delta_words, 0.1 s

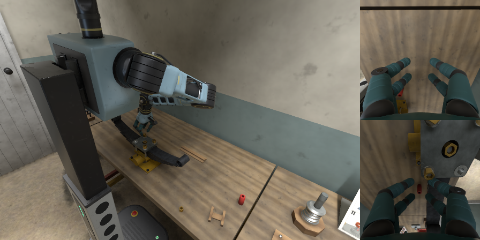R -194 588 843, -19 97 16, -66 0 -75, 26, tips 18 -18 131, 19 23 132, -19 19 131, -19 -18 131. L -386 582 1157, 1 100 0, 67 0 74, 36, tips 19 26 131, 19 -26 131, -19 -26 131, -19 25 131. Base. Camera 740, 1 52 85, 100 -2 0

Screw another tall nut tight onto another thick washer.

R left 22 near 25 tipaway 0 close 8t500500500i500492498m500500500r500500500 L right 2 up 1 near 1 tipaway 0t500500500i500500500m500500500r500500500 B500500500
